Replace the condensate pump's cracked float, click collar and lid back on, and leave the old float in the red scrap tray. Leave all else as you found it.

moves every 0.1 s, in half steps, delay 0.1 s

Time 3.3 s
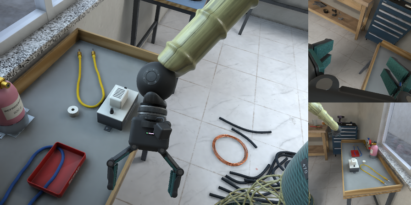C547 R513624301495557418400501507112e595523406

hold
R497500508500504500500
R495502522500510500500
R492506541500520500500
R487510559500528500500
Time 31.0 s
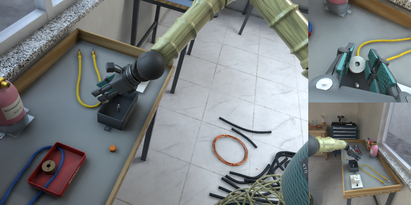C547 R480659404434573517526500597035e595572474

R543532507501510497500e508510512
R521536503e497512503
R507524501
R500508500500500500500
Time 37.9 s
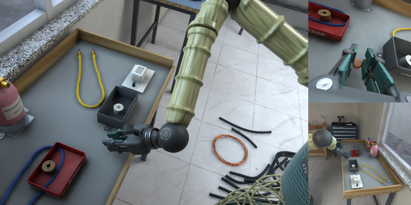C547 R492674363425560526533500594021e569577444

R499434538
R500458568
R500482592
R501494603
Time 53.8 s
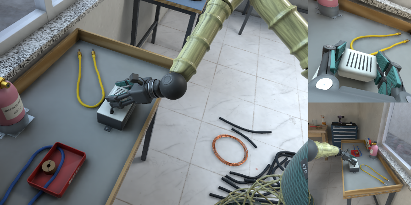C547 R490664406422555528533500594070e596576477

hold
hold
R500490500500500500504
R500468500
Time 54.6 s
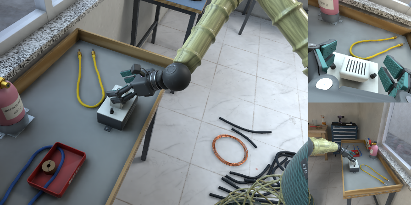C547 R492652405422556528533500594102e601569478

R558434478500500500503
R545454484
R526474490
hold
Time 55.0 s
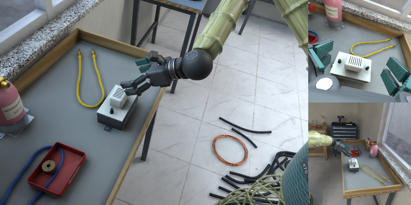C547 R503637401421556527533500594112e609561479

hold
hold
R502500499
hold
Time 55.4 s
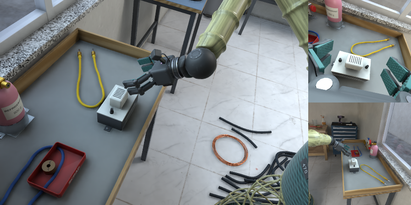C547 R504636401422556527533500594112e610560479

hold
hold
hold
hold
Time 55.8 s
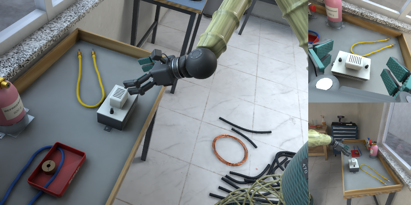C547 R505636401422556527533500594112e610560479

hold
hold
hold
hold
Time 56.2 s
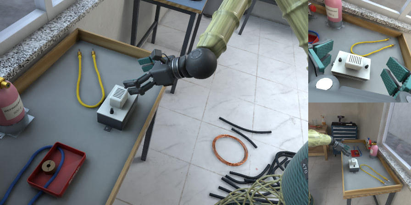C547 R505636401422556527533500594112e610560479

done
